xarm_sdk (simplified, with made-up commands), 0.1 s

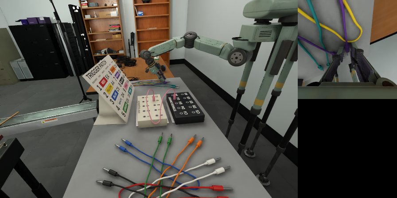R 727 -63 24, -48 -21 -85, -4 -96 27, 18. Base. Camera 579 1001 447, 22 -84 -49, -97 -22 -6
arm.set_servo_cartesian([727.4, -63.3, 23.9, 162.6, 27.2, -10.6])
arm.set_gripper_position(126)
base.move(0.0, 0.0, 0.0)

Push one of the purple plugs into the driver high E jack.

arm.set_servo_cartesian([728.0, -63.2, 23.0, 162.6, 27.0, -10.6])
arm.set_gripper_position(127)
